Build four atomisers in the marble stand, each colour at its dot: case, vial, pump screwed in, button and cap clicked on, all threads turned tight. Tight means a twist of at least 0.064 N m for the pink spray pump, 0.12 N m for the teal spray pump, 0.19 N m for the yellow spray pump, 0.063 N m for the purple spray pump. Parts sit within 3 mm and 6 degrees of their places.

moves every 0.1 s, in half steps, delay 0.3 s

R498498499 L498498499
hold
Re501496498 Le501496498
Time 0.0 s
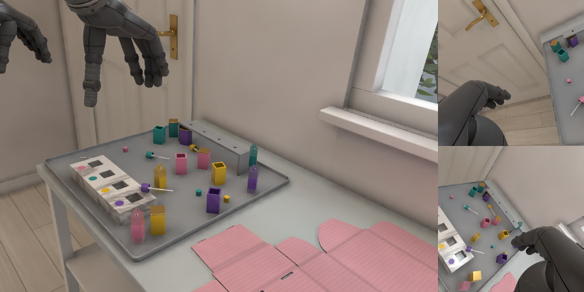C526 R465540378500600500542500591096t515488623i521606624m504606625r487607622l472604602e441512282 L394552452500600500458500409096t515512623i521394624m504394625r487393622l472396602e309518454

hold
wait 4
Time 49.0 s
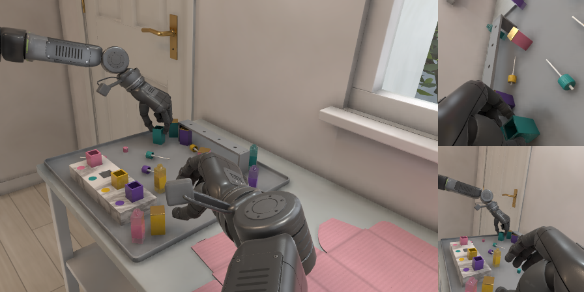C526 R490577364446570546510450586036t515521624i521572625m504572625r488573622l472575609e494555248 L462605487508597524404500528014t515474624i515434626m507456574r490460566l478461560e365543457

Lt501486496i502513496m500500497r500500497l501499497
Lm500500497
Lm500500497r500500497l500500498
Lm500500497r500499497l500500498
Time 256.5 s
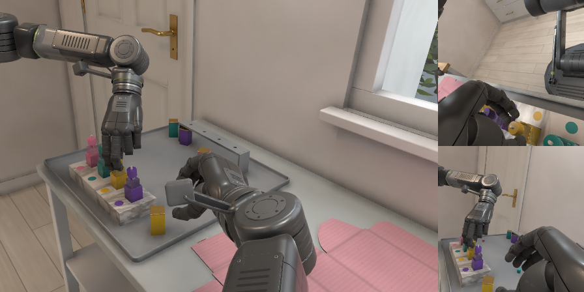C526 R490577364446570547510450586036t515521624i521572625m504572625r488573622l472575609e494555248 L451592417500600500498500600025t516473624i523433626m506433625r490459562l478461556e379539453

L498494501r500500502l500500502
L498476499500498500500
L499458498500492500500
L504454491500480500500
L510462485500468500500
L515472479500460500500e486476502
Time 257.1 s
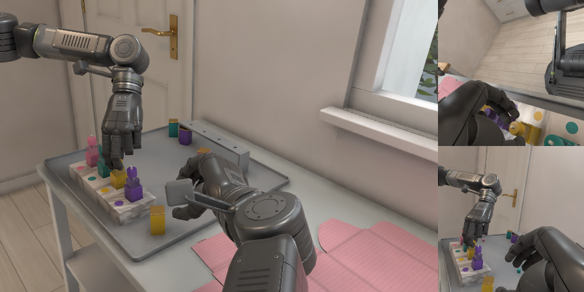C526 R490577364446570547510450586036t515521624i521572625m504572625r488573622l472575609e494555248 L452591417500600500498500600025t515473624i523433626m506433625r490459566l478461560e379539453

L519480478500460500500
L521486476499460498500
L520492474499460498500
L520496474499458498500
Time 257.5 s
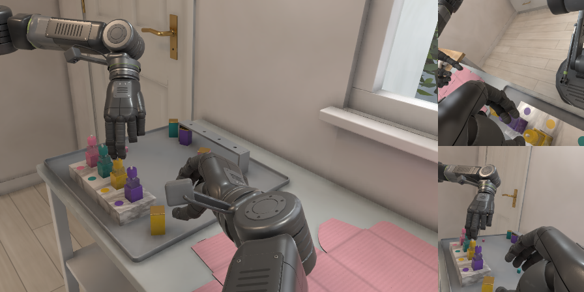C526 R490577364446570547510450586036t515521624i521572625m504572625r488573622l472575609e494555248 L454584414499600500479500598025t515473624i523433626m506433625r490459566l478461560e377535454

L520500474500458500500e499476496
L519510476500460500500
L515516479500464500500
L507516488499478498500
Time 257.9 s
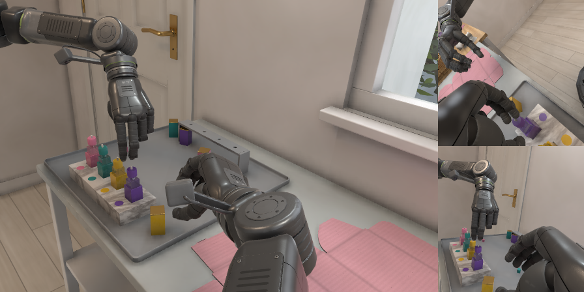C526 R490577364446570546510450586036t515521624i521572625m504572625r488573622l472575609e494555248 L458582409500600500454500589025t515473624i523433626m506433625r490459566l478461560e376532454

L501506496499490498500
hold
hold
hold
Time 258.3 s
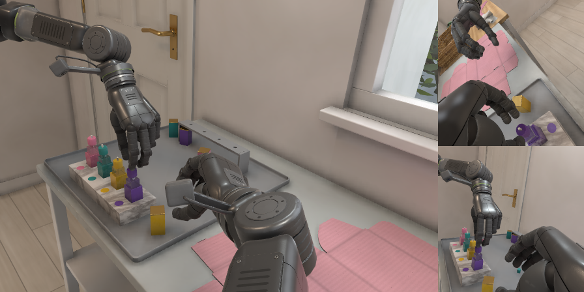C526 R490577364446570547510450586036t515521624i521572625m504572625r488573622l472575609e494555248 L461585405500600499435500576025t515473624i523433626m506433625r490459566l478461560e376528453

L498512499
L498526499
L496532499
L496524501
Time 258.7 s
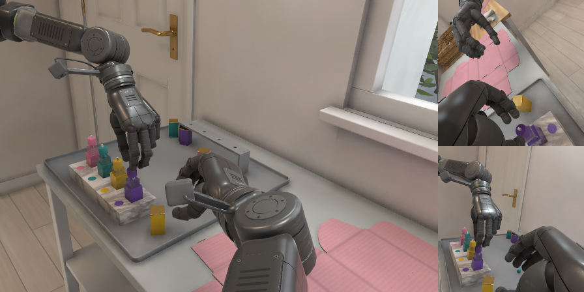C526 R490577364446570547510450586036t515521624i521572625m504572625r488573622l472575609e494555248 L461585406500600499434500575025t515473624i523433626m506433625r490459566l478461560e376528453

L496512501502496499500
L498504501500486500500e498484499
L498498501500464500500
L498498501500444500500e489432489
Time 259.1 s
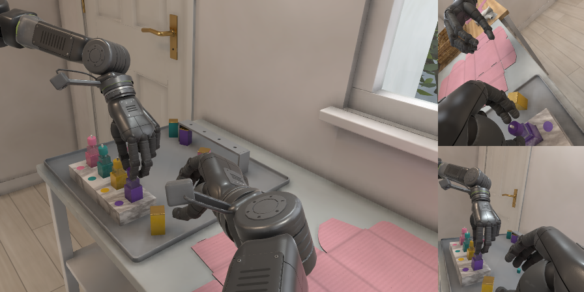C526 R490577364446570546510450586036t515521624i521572625m504572625r488573622l472575609e494555248 L461591405500600499434500575025t515473624i523433626m506433625r490459566l478461560e376531454

L498496499502432499500
L498496499502432499500
L496498499500434500500e508444477
L496498499498436501500e508488492
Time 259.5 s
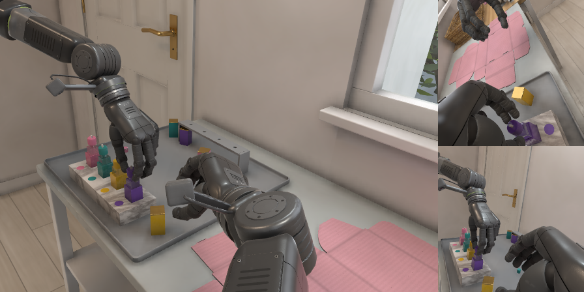C526 R490577364446570547510450586036t515521624i521572625m504572625r488573622l472575609e494555248 L461591406500600500417500556025t515473624i523433626m506433625r490459566l478461560e375525453

L498500501498428501500e511534510
Re500504500 L501498502499412498500e527550509
L501496502501398498500
L499494498501388498500
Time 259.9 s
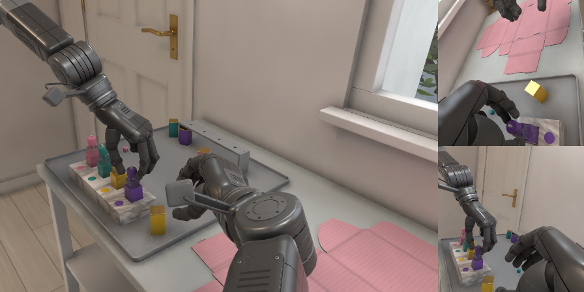C526 R490577364446570547510450586036t515521624i521572625m504572625r488573622l472575609e494555248 L461591405499600500401499516025t515473624i523433626m506433625r490459566l478461560e375513449

L499496498502380499500e597490452
L499498498500376500500
L498498501500378500500t500497500i500504500m500503500e601496434
L496500499501386502500t500495500i500506500m500505500
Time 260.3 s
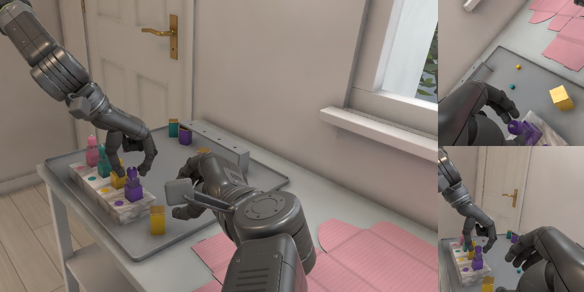C526 R490577365446570546510450586036t515521624i521572625m504572625r488573622l472575609e494555248 L461591406500600500409500460025t515473624i523433626m506433625r490459566l478461560e383519448

L496498501502400501500i500506500m500505500
L498498499501434502500t500498500i500502500m500502500
L496500499501466502500t500492498i500505498m500504498l501500499
L496500499500494500500t501483495i499509497m500508497r500500497l501500497
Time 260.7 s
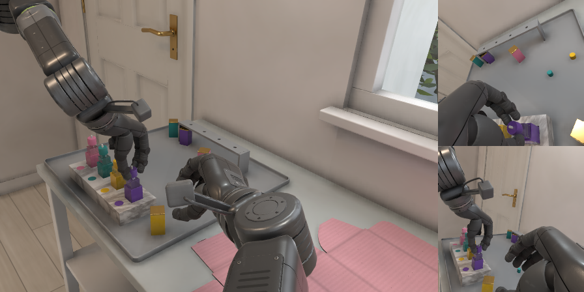C526 R490578364446570546510450586036t515521624i521572625m504572625r488573622l472575609e494555248 L462591406501600500464500407019t515470624i523437626m506436625r490459566l478461560e401519437

L496500501500512500500t502477491i498512496m499511495e496494501
L498500501500546500500r500500497l501500497
L498500501500576500500t502481493r500500497l501500497
L496500501500602500500t502483494m500510496e430488549
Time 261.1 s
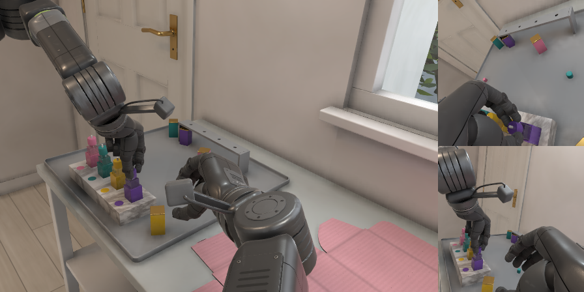C526 R490577364446570546510450586036t515521624i521572625m504572625r488573622l472575609e494555248 L461591405500600500493500400011t515466624i524441625m506439625r490459564l479461558e407521433

L496502501498612501500t501484495i499510497m500509497r500500497l500500498
L496502501498618501500t501486495i499508497m501508497r500500497l500500498e406504558
L498502501500618500500t500488496i499507498m501506498
L498500501500612500500t500490497i498505498m500504498r499499498l500499498
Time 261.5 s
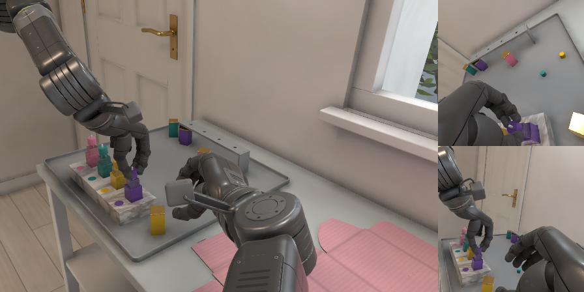C526 R490577364446570547510450586036t515521624i521572625m504572625r488573622l472575609e494555248 L462591405500600500445500417010t516465624i523441625m505440624r491460561l480461555e399519439

L496502499498602501500t500491498i499504499m500504499e434500526
L496502501498592501500t500492498i499504499m500503499l500499499
L498500501498582499500r500499499l500499499e467492509
L498502501498576499500t500493498i499504499
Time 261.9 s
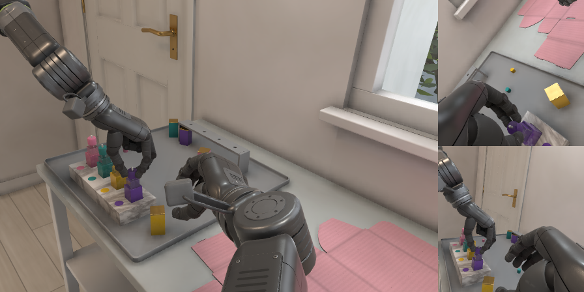C526 R490577364446570547510450586036t515521624i521572625m504572625r488573622l472575609e494555248 L461591405499600501403499477011t516467624i524441625m506439625r490459558l479460552e382520449

L498500501498572499500t499494498i499503499m500502499r500498499l500499500e489536513
L500502500498572499500t499495498r500499500e495576520
L498502501498574501500e505604519
L498502501498578501500t500491498i499504499m500504499e521614509
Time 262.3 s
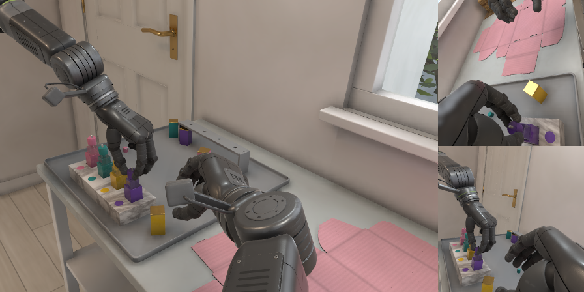C526 R490577364446570547510450586036t515521624i521572625m504572625r488573622l472575609e494555248 L461591405500600501405499531012t516467624i524441625m506439625r490458557l478459551e374519451

L496502501499594502500t501486496i499506498m500506498
L498500499499606502500t501483495i499507497m500507497
L498502499498610501500t501485495
L497500497498596501500t501487496i499506498m500506498r500499499
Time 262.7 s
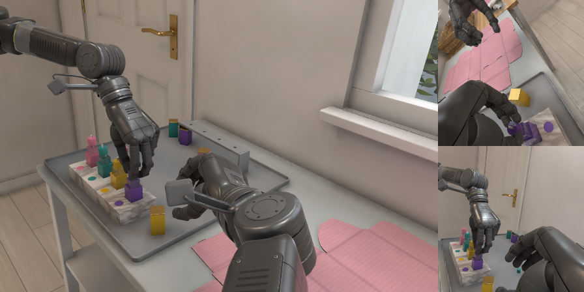C526 R490577364446570546510450586036t515521624i521572625m504572625r488573622l472575609e494555248 L461591406500600501432500573012t515467624i523441625m506439625r490457557l478459552e375536454

L497500497498564501500t500488496
L497500497499534502500t500491498i499504499m500504499
Lt500497499i500501499m500501499r500501500
Lt500501500i500500499m500500499
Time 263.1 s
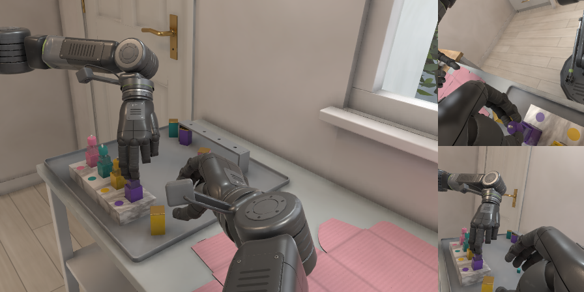C526 R490577364446570546510450586036t515521624i521572625m504572625r488573622l472575609e494555248 L461592406501600500491500600011t516467624i524442625m507439625r490457556l478459551e387545450

Lt500501500i500499500m500499500
Lt500501500i500498500m500498500
Lt500502500i500497500m500497500
Lt500503500i500496500m500496500
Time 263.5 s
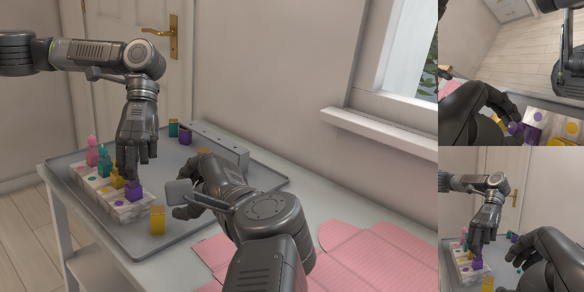C526 R490577364446570546510450586036t515521624i521572625m504572625r488573622l472575609e494555248 L461592406500600500500500600014t516468624i524441625m507439624r490458556l478459551e391546448

Lm500498500
Li500499500
hold
hold
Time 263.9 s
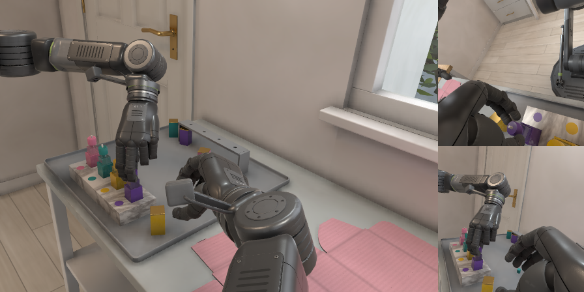C526 R490577364446570547510450586036t515521624i521572625m504572625r488573622l472575609e494555248 L461592405500600500500500600019t516471624i524438625m507436624r490458556l478459551e391546448

hold
L499498502
hold
L497498503500496500500i500498500r500501502l500501501
L496498501500486500500m500499500l500501504
L496498501500458500500i499498501m500499501r500501506l500501503e465492517
L498498501500428500500t499501500r500501504l501502503
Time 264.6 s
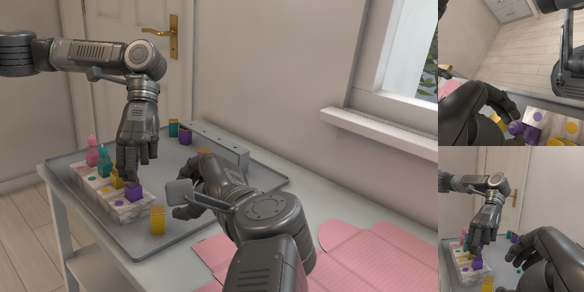C526 R490577364446570547510450586036t515521624i521572625m504572625r488573622l472575609e494555248 L462592406500600500500500600021t516472624i524436625m507435625r490458556l478459551e391546448

L496498501502404499500l501502503
L496496501499394498500r500500502l501501503e427462528
L498496499499398498500r500500503e442440517
L498496499499408498500l500500502
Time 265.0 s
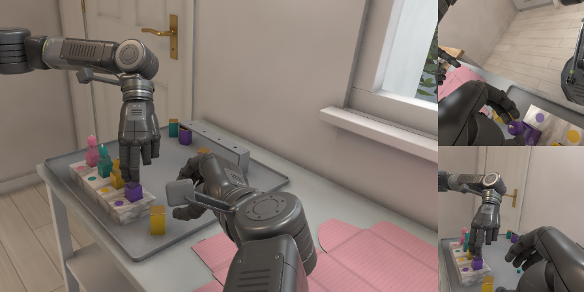C526 R490577364446570547510450586036t515521624i521572625m504572625r488573622l472575609e494555248 L461592406499600500475500597023t515472624i524434626m507434625r490459562l478460555e385545451

L499496498499416498500r500500502
L498498501498420499500l500499501e494446493
L498498501498422501500i500499500
L496498499500422500500
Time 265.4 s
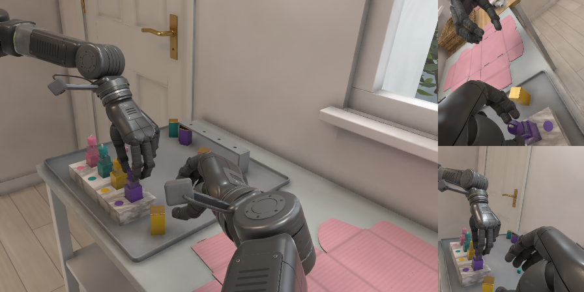C526 R490577364446570547510450586036t515521624i521572625m504572625r488573622l472575609e494555248 L461592406500600501421499561024t515473624i523434626m507434626r490460565l479462558e374536455

L498498499500414500500
L500498500500404500500e553488480
L500498500500394500500
L500496500502384499500e591484460
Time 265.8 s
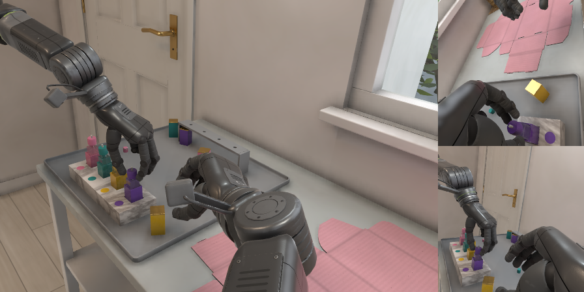C526 R490577364446570546510450586036t515521624i521572625m504572625r488573622l472575609e494555248 L461592406499600500401499514024t515473624i523433626m507434626r490459566l479461559e374527454

L500498500502380499500
L500496500502380499500i500502500m500501500e602494440
L498498501500386500500t500495500i500506500m500506500
L496498499500394500500i500506500
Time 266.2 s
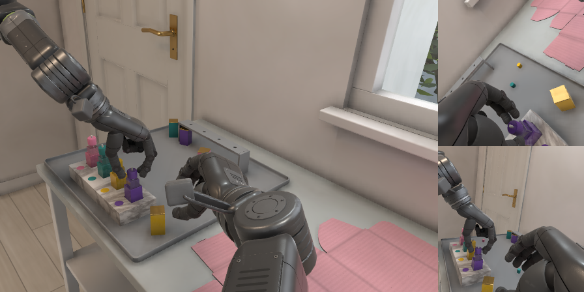C526 R490577364446570546510450586036t515521624i521572625m504572625r488573622l472575609e494555248 L461592406500600499414499448024t515473624i523433626m507434626r490459566l479461559e386525449

L496500499501420502500e555508459
L496498499501452502500i500503499m500502499e535492468
Lt501489497i499506498m499506497r500500499l500500499
L496498501500502500500t503481494i499509497m499509496r500500497l501500497e502480491
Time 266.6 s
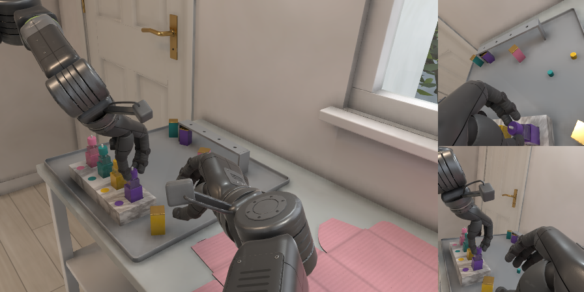C526 R490577364446570547510450586036t515521624i521572625m504572625r488573622l472575609e494555248 L462592406501600500473500404016t515469624i523438626m507438626r490459566l479461559e402526439

L498498501500528500500t503483494e485478506
L498498501500560500500i499509497m500508497r500500497l501500497
L496500499500590500500t501485495r500500497
L496498501500610500500t500486495l500500498
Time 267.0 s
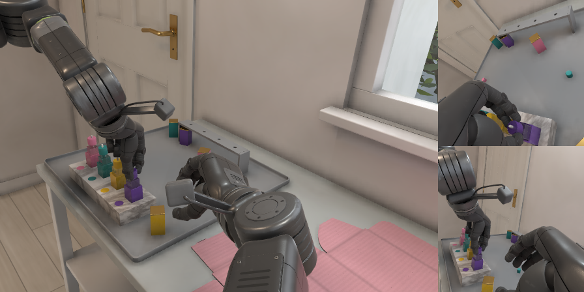C526 R490577364446570546510450586036t515521624i521572625m504572625r488573622l472575609e494555248 L461592406500600500492500400012t515467624i524441625m506440625r490459564l479461558e406524435

L496498501500618500500r499500497l500500498
L498498501498620501500t500487496i498508498m499506498l500500498
L498498499498616499500t500488496i498507498r500499497l500499498e405514548
L498498499498610499500t500488497i498506498m500505498l500499498
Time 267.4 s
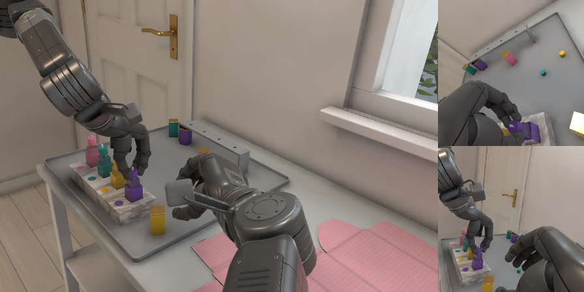C526 R490577364446570547510450586036t515521624i521572625m504572625r488573622l472575609e494555248 L461592406500600500453500412011t516467624i524441625m506441625r491460561l479461555e396522442

L496498501499602498500t500490497i499505498m500504498r500499498
L498498501498590501500t500491497r500499499l500499499
L498498501498582501500t500492498m500503499
L500498500498578499500r499499499l500499499
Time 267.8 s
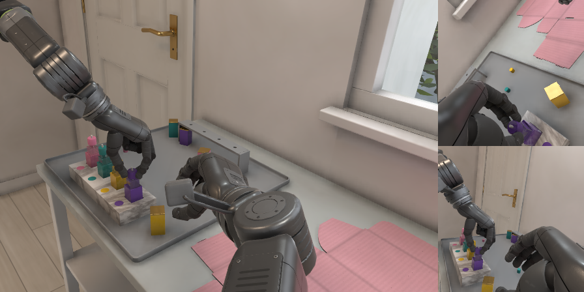C526 R490577364446570547510450586036t515521624i521572625m504572625r488573622l472575609e494555248 L461592406499600500404499470011t516467624i524441625m506441625r490459558l479460553e379524451

L500498500499578498500t500489497i499506498m500504498r499499499e495552512
L498498501499578498500e505582511
L498498501500582500500t499490497i499505498r500499500e523602502
L496498501500596500500m500503499e543600491
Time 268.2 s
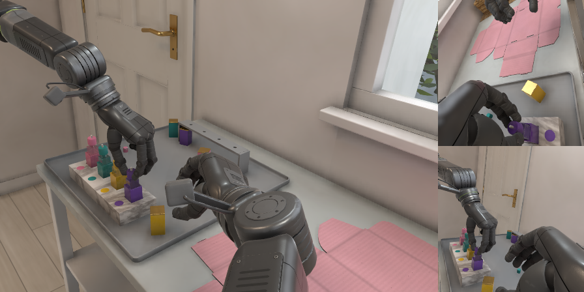C526 R490577364446570547510450586036t515521624i521572625m504572625r488573622l472575609e494555248 L461592406499600500406499535012t515468624i524441625m506441625r490458556l478459551e373527454

L498498501500608500500
L498500499498608499500
L498498499499596498500t500492498i499504499
L498498499500564500500t500498500i500501500m500501500
